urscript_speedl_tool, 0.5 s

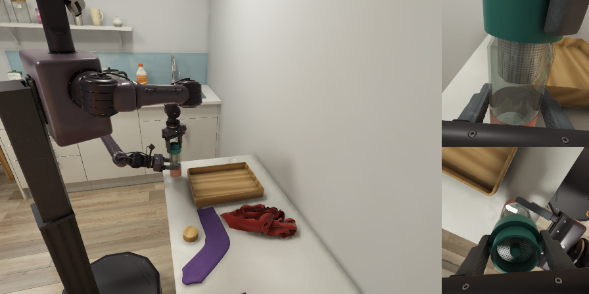R -217 616 1114, 0 100 0, -66 0 -75, 64. L -212 717 1115, 93 24 27, 27 0 -96, 61. Base. Camera 794, 2 47 88, 100 -5 0

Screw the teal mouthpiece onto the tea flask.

speedl(in_tool([0.001, 0.000, 0.001, -0.02, 0.00, 1.91]), a=5) # right
rq_move(129) # right
speedl(in_tool([0.000, 0.000, 0.000, 0.00, 0.00, 0.00]), a=5) # left
rq_move(136) # left
set_base([0.000, 0.000, 0.000])
